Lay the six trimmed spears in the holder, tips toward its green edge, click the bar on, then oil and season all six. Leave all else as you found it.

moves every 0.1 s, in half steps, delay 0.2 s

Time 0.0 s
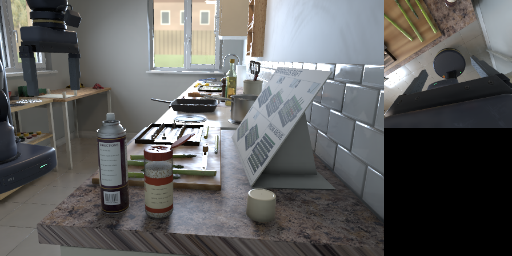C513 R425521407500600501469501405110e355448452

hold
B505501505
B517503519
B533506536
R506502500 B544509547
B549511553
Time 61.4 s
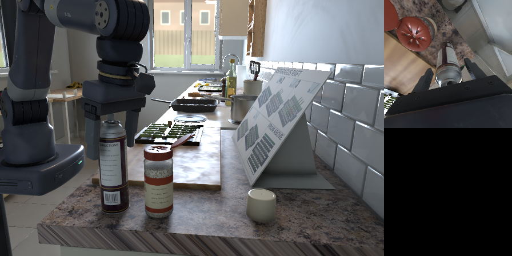C513 R463545377485598509450500413080e411465427

hold
R498498499500500500494
hold
hold
R499500502500500500494
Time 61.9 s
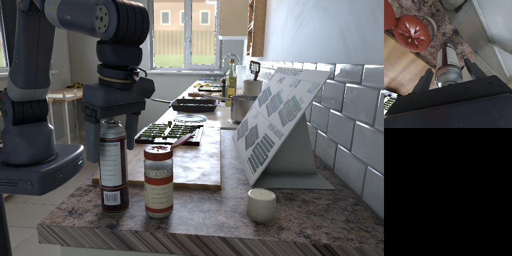C513 R462546377485598509450500413078e411465427

hold
R499500502500500500494
hold
R497498501500500500494
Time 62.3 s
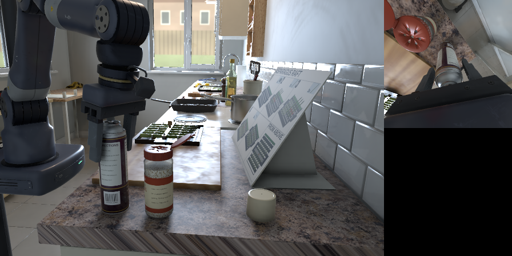C513 R463546377485598509450500413068e412465427

hold
R500498500500500500494
hold
R499500502498500499494
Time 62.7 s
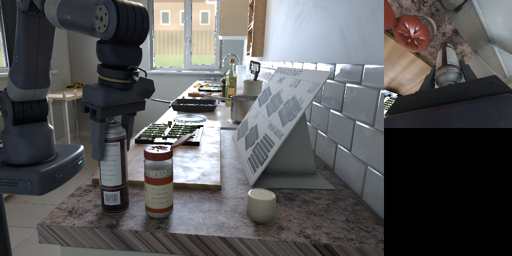C513 R462546377485598509450500413056e411465427

hold
R497500501500500500500
R498496499
R499478502
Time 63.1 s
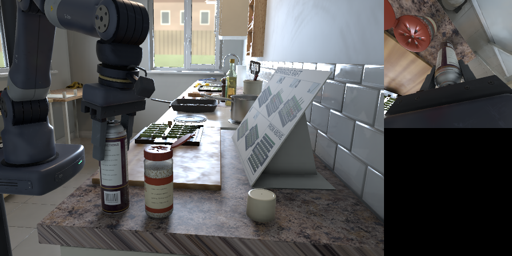C513 R462546377485599508450500413053e411465427

R500458504498502499500
R503452518496514495500
R510456534495530490500
R518470558488550486500
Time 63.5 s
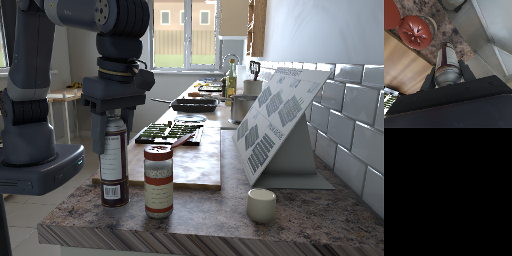C513 R463542377485599508450500414053e411464428

R525486578483568482500
R528494592476578481500
R526494596473584483500
R521494588474580489500
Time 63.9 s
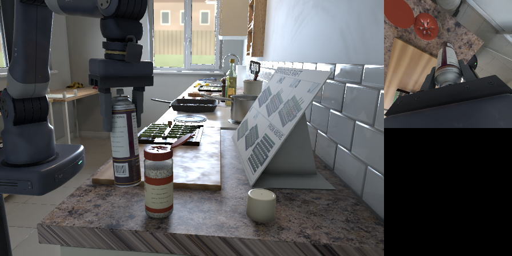C513 R466536389497600502422499437053e404456438

R517498576476570493500
R512512557482554496500
R509524538488538497500
R504530521494520499500
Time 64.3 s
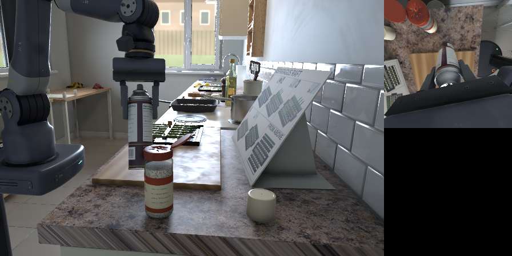C513 R471535408501598482400499491053e398451452

R500528507498506499500
R499516502
hold
hold
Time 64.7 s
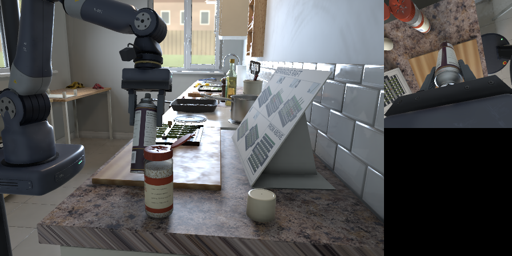C513 R472542413498597476400500509053e400451454

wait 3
R498496499
hold
R498498499
hold
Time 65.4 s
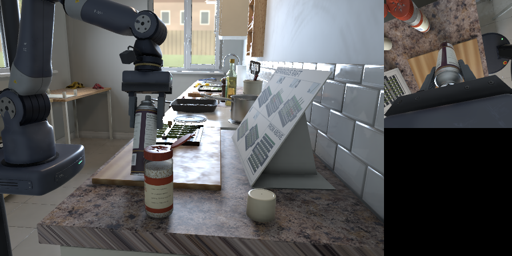C513 R473542413498597476400500509053e400452454

hold
R498510496500502500508
R497520493
R497522493
R497524493
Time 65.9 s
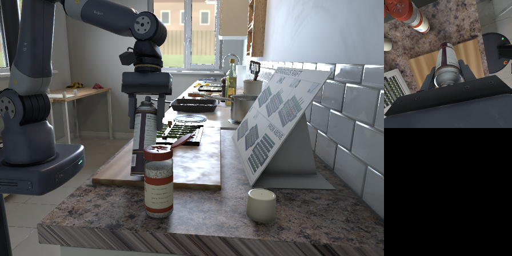C513 R473543413498597476400500510053e401452454

R499522495
hold
hold
hold
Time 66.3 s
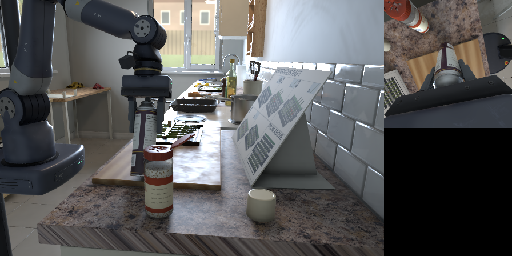C513 R472545413498597476400500510053e402452453

R498514496500500500492
R498512496
R499494502496500502500
R502474508492500502500
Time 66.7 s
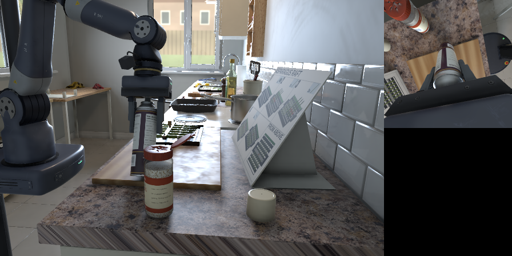C513 R472545413498597476400501510053e402452453

R513452524480500502500
R523442542466500503500
R537446558453500504500
R547448569447500505500
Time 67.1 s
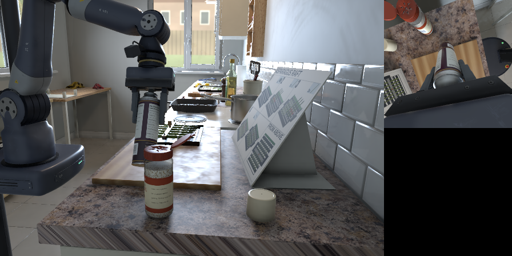C513 R474538416497594465400500510053e400451456

R541460572455500505500
R529474567467500504500
R516486559481500500500
R508494552493500500500
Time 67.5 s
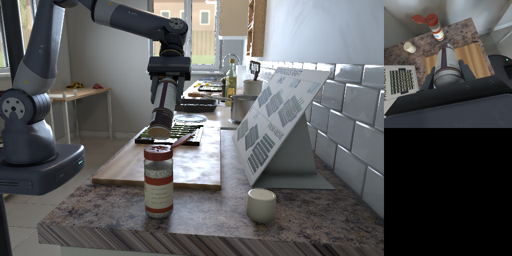C513 R483529431494576435400500509053e407453465

R504498547497500501500
R504500547
R502500546
R502500546
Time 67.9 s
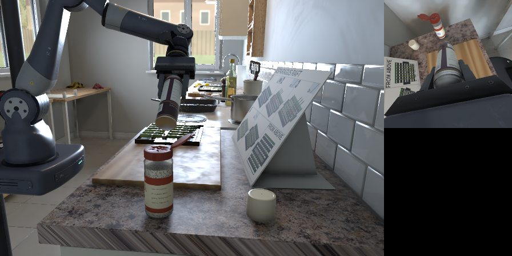C513 R485528443493571430400500509053e411455471

R504498547
R504498547498500499500
R502500546497500501500
R501500548
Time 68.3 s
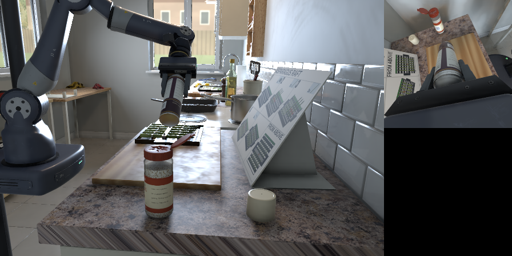C513 R486528454493571430400500509053e413457475

R495498546
R487498541498500499500
R471500532
R459498522
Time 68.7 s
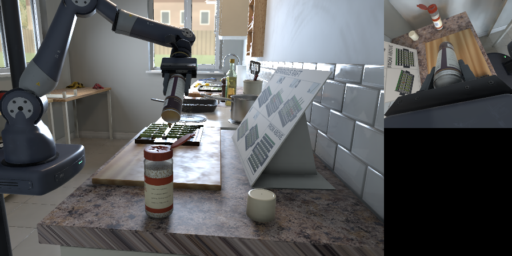C513 R486528464493570429400500509053e415458479

R453496511
R450498505
R449500499
R450500493
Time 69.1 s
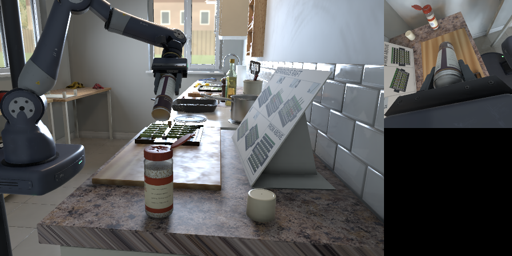C513 R478528469494569428400500509053e410456480

R460498481
R469498467502500501500
R479500457
R487500452
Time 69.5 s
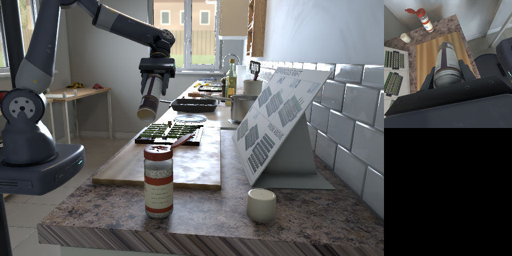C513 R468528466494570429400500509053e402452478

R492500451500500500500
R495500450
R495500450500500500500
R494500452
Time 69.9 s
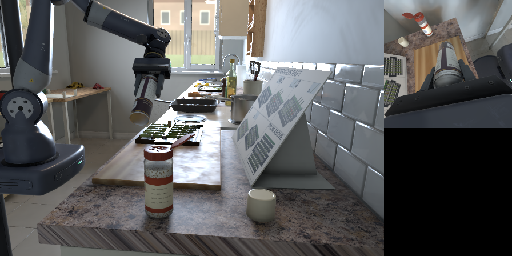C513 R466528456493570429400500509053e398450474

R492500451501500498500
R492500451
R493500449502500501500
R495502450502500501500
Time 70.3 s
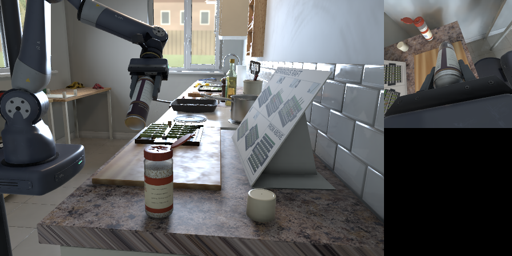C513 R465529445494571430400500509053e395449470

R502508447505500499500
R512514446513500498500
R528526454523500497500
R541534464528500496500
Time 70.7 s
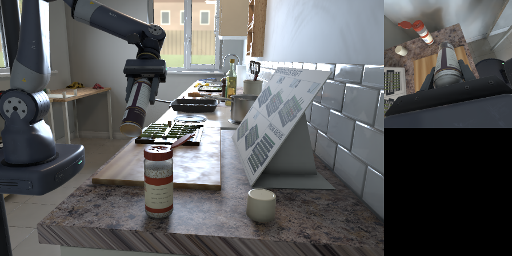C513 R465531434494574433400500509053e393449467

R536528475525500497500
R524518487517500499500
R510508495508498498500
R501502498
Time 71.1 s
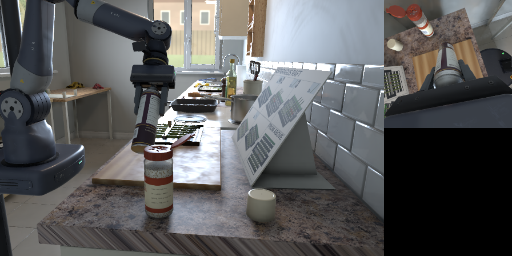C513 R473537427495586449400500510053e399450463

hold
hold
R498498499500500500508
hold
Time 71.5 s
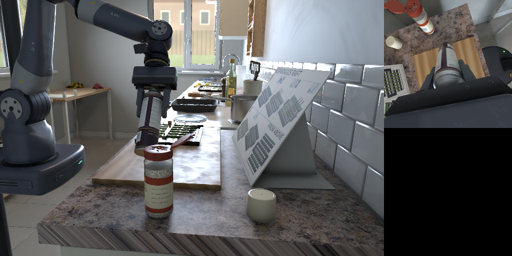C513 R474538426496587450400500509053e400451462

hold
hold
hold
R496482491507498500504
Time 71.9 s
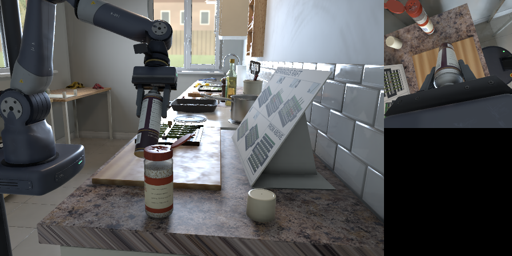C513 R474538426496587450400500509053e400451462

R492466479517492499500
R487454457531480500500
R481448435539468501500
R475458417542454504500
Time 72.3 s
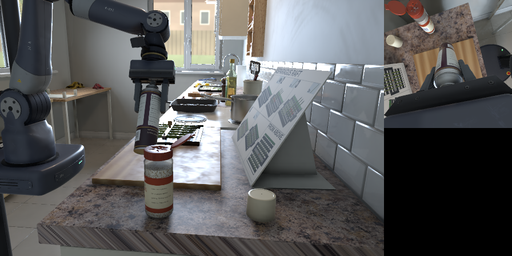C513 R473533423498591459400500504053e397450461

R471472405539440510500
R468488399536430515500
R466498398532424517500
R467516400526424518500
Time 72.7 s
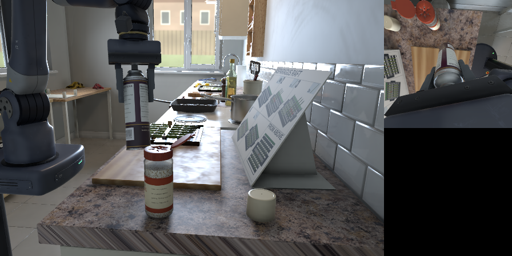C513 R468526405503599490406499466053e393449453

R469532413521432520500
R476552436514444516500
R483566455508458510500
R490564478501476505500
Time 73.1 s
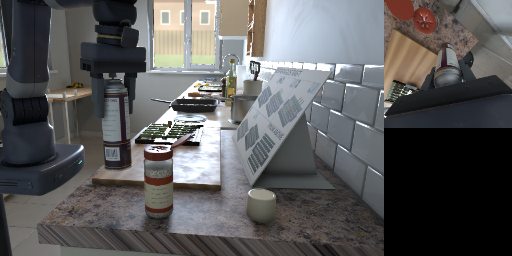C513 R461531384490599508436500423053e404457436

R495554492499488502500
R498540499
R498530499
R497516501
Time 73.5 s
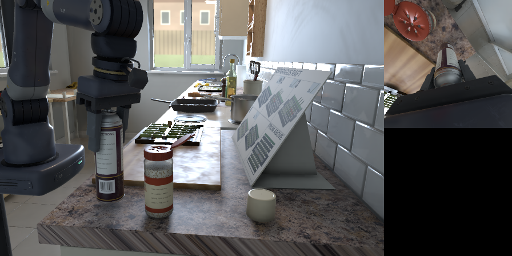C513 R460544379485599508450500413053e408462430

R499504502
hold
hold
R499500502502500501523
hold
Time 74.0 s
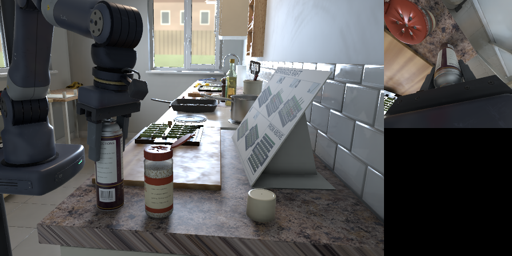C513 R460547379485599508450500413053e409462429

hold
hold
hold
hold
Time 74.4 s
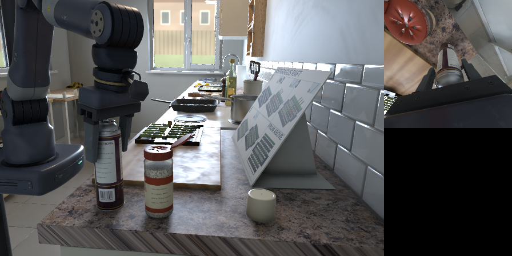C513 R460547379485598509450500413071e409463429

R500488500
R504464498
R503436499498500499504
R493410503498500496500
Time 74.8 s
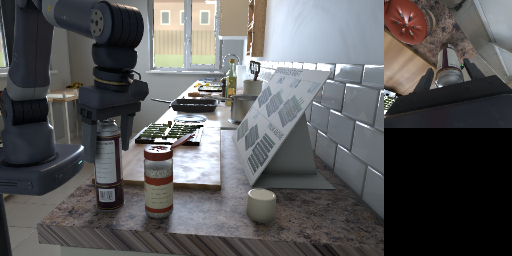C513 R460546379485598509450500413076e409463429

R482396510495502492496
R472398518493510489500
R478402521495528490500
R499406518497554493500
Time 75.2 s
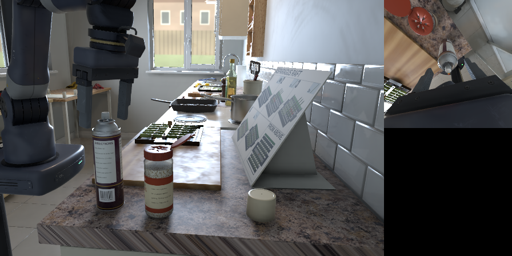C513 R459528380488599507450500414077e404458433

R524422510492574493500
R546448509480582488500
R562484510460580481500
R574524510438572479500
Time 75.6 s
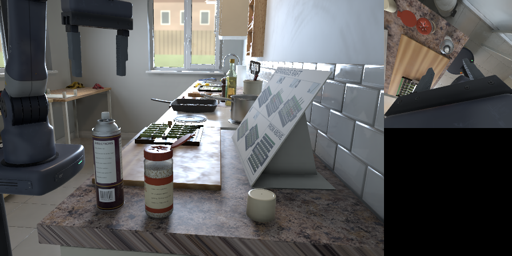C513 R459508383496600504422500438074e399454439

R576556509423562484500
R575578508417552490500
R566592507419540495500
R552604506426530502500
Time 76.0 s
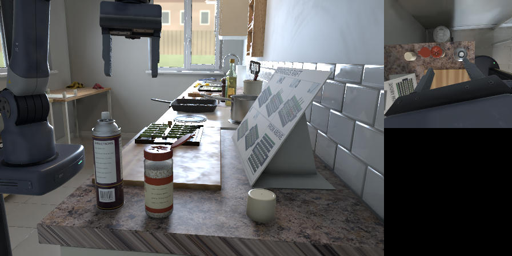C513 R474512385501592462401498490074e399452449

R541608506436520505500
R526596504449512507500
R512578503462506505500
R506552501477502503500
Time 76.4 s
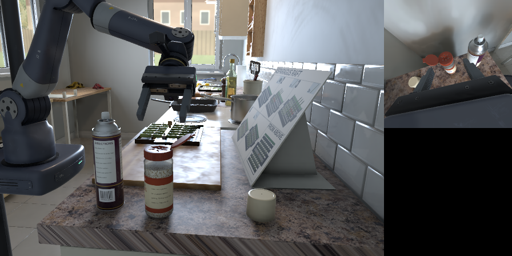C513 R485534387487559420401499516074e419461452

R502530501487502502500
R500512500
hold
hold
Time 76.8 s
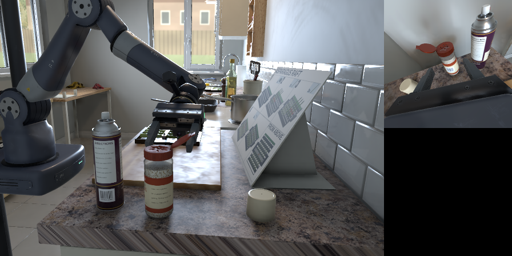C513 R487546387482541411402500519074e432470452

hold
hold
R493508481
R488518462
R483528443
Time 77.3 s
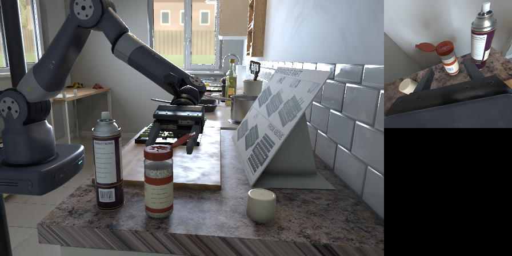C513 R488547387482541410402500519074e432471452

R482530433
R482530433
R485526440
R489518456
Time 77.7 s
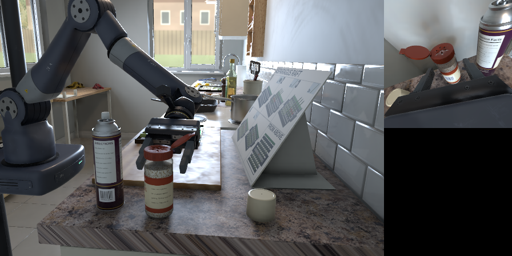C513 R484553374482541411402500520074e433473446

R492512471
R494506487
hold
hold
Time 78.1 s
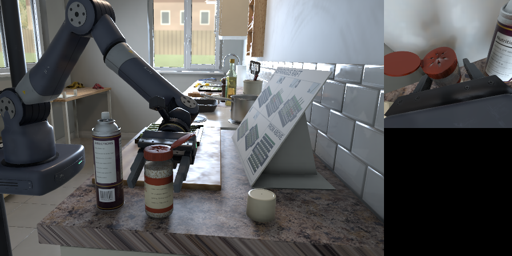C513 R483557365482541411402500520074e434476440

hold
hold
R500498500500500500493
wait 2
R497498501500500500493
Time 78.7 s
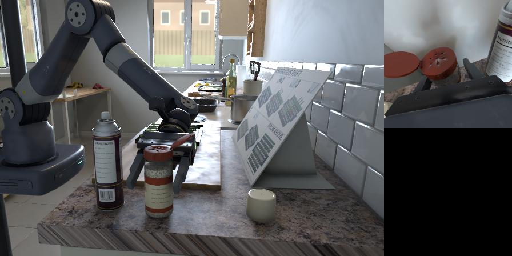C513 R483557365482541410402500519072e434476440

hold
R497498501500500500493
hold
R498500499500500500493
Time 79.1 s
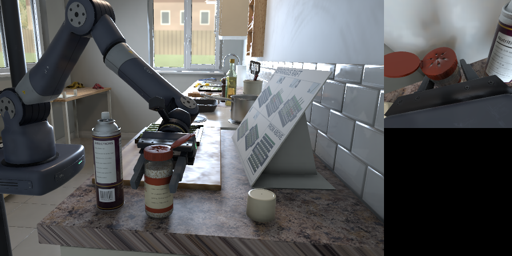C513 R483557365482541410402500519060e434476440

hold
R498500499500500500493
R497496501500500500504
R497478501
R499454506499498502500
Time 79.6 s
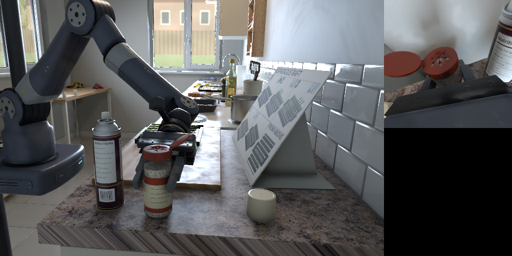C513 R483557365482541411402500519052e434476440

R497436528500490504500
R492432556498482511500
R489446587496472518500
R491468611495462523500
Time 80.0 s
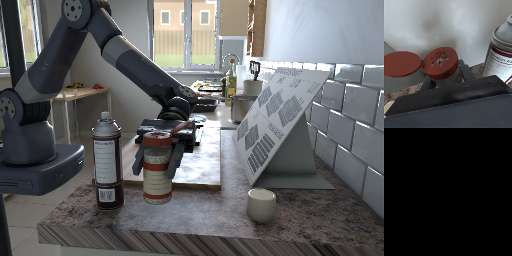C513 R483549368484540410401498516052e430471443

R490478620494460525500
R488480624492460525500
R490480625489460526500
R489480626489460526500
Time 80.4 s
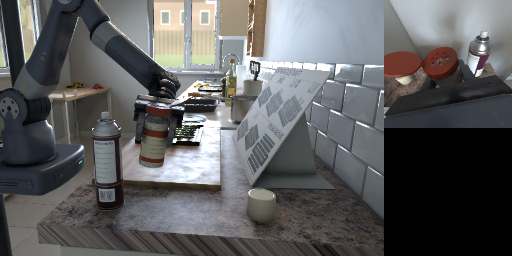C513 R480541390503536407402482490052e419460456

R490480625487460525500
R489480626485460524500
R490480628484462523500
R491480626485462521500
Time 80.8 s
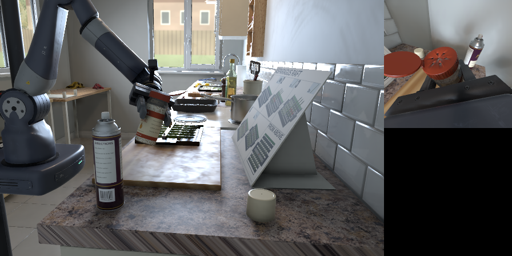C513 R478537418525530408415462464052e408454467

R490480628483462520500
R490480620481464519500
R492484605482468517500
R493486585486474512500
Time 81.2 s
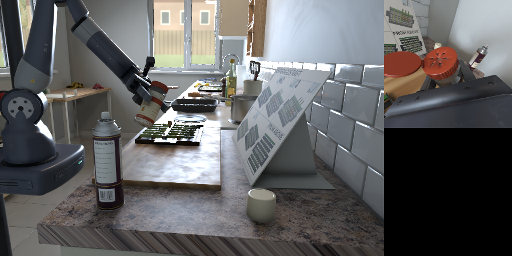C513 R475532446547525415436444448052e399451476

R494490560490482508500
R497494536492490505500
R501498517496494502500
R500498504
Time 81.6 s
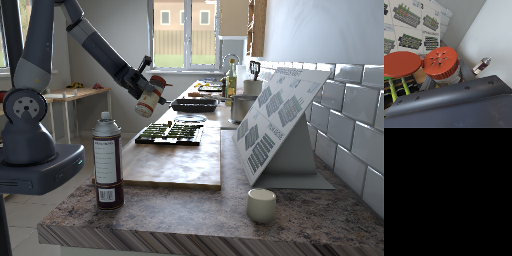C513 R473529465561521424453432443052e394450480

R498498499
hold
hold
hold
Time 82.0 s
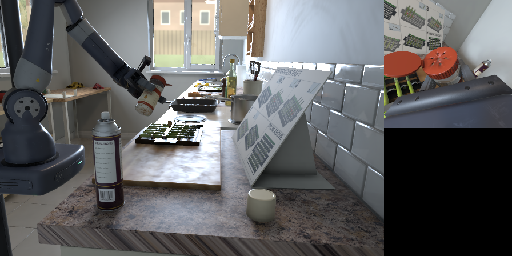C513 R473529468563521425455431443052e394450481

R500498500488498512500
R500496500475494525500
R501494503458488542500
R500492504444486557500
R500492507437486565500
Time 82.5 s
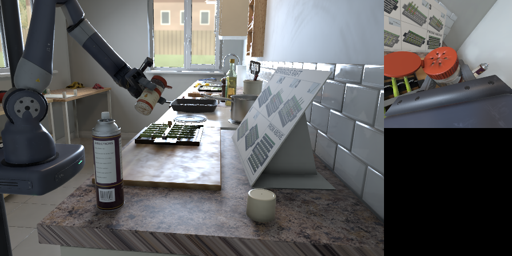C513 R473529468562520424463422449052e394451482

R500492507432486569500
R500492507431486571500
R503494507430488570500
R509496508426492567500
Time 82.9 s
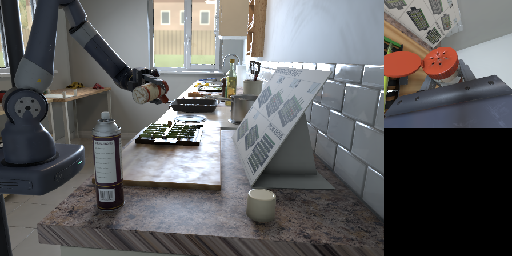C513 R474527470563514424511401491052e396452484

R515500509425494565500
R518502509427498563500
R516502508428500561500
R515502507437502553500
